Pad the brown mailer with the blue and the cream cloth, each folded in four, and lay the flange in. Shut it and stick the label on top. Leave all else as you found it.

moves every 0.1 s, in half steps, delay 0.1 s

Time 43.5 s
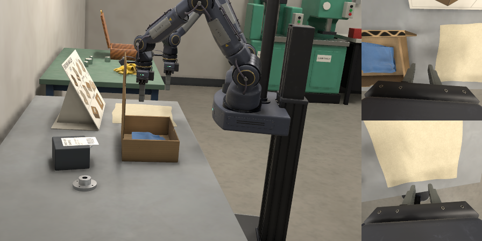C516 R492612772500600500497500600033e538497803 L467612709500600500498500600033e519504678

B500488494
hold
hold
hold
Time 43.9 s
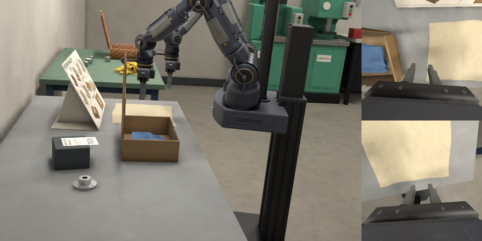C516 R493612778500600500499500600033e538497807 L467612715500600500500500600033e519504682

hold
hold
R501504497500498500507 L493504517500498500507
R501510493 L482510534
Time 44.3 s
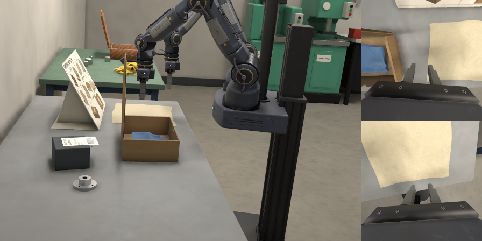C516 R493612777500600500499500600033e538497806 L467612715500600500499500600033e518505683

R498518487500496500500 L467518559500496500500
R496524484500494500500 L455524579500494500500
R494530480500492500500 L445530595500492500500
R495532478498492501500 L442532602499492503500
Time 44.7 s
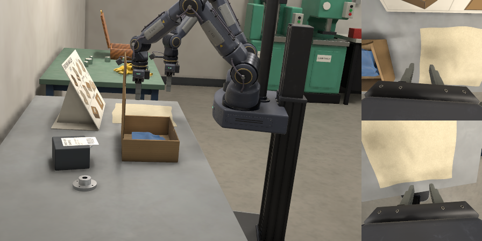C516 R492617774500600500495500600040e533500803 L458617729501600500496500600040e508513694

R495534478498492501500 L445534602499492503500
R496536479500494500500 L446536597501492502500
R497546481500496500500 L452544585
R497552486501496502500 L459552570501496502500
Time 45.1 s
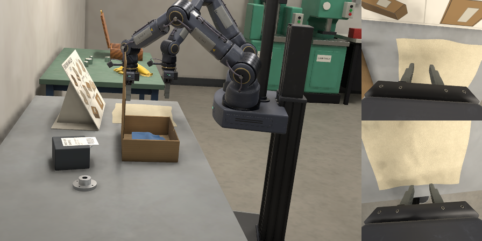C516 R491625769500600500490500599040e527504798 L446625750500600500490500599040e498527711

R498558487 L469558558
R499556489 L475558544
R501544493 L483544529
R500528496 L491528518
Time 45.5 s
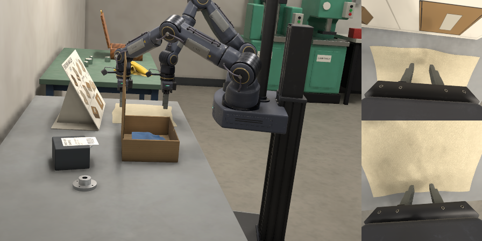C516 R490637767500600500488500599040e519511792 L439637761500600500488500599040e494542720

R501512497 L496512509
hold
L502498499
hold
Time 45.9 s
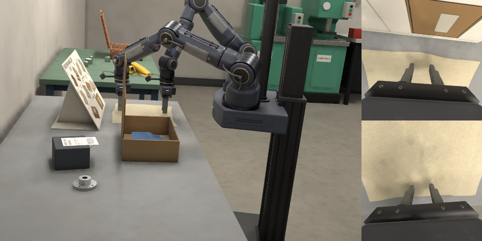C516 R490640767500600500489500599040e518512791 L438640763500600500488500599040e493544722

R502500499 L502500499
R502506499 L501506497
R502514499 L503514496500502500500
R503516496497502499500 L502516495
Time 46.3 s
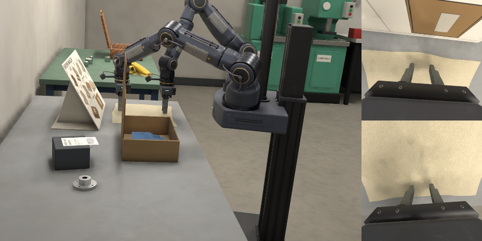C516 R490641767500600500488500599040e518513790 L438641763500600500489500599040e493545722

R503516496 L503516496
R502512499 L503514496
R502506499 L504510498
R502506499 L504510498
